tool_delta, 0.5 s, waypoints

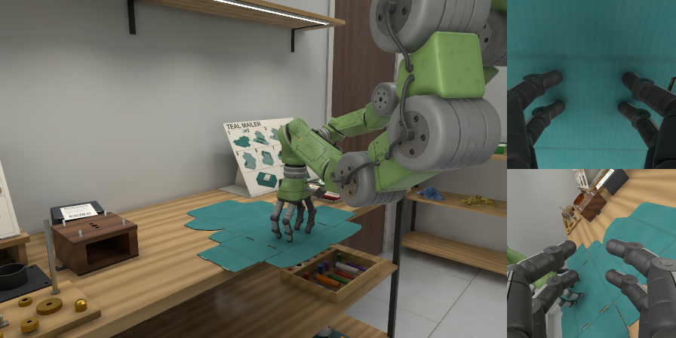R 116 193 1203, -76 23 -60, -30 70 65, 30, tips 18 -23 146, 18 23 147, -18 23 146, -18 -23 147. L 103 360 917, -1 100 1, -69 0 -72, 60, tips 18 39 147, 18 -38 146, -18 -38 147, -18 39 146. Base. Camera 377, 0 20 98, 100 1 0

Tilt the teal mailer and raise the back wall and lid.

R500501500500500500501t500499500i500500500m500501501r500500500 L503500505500477500500t501499499i500499500m500499500r500500500 B500500500
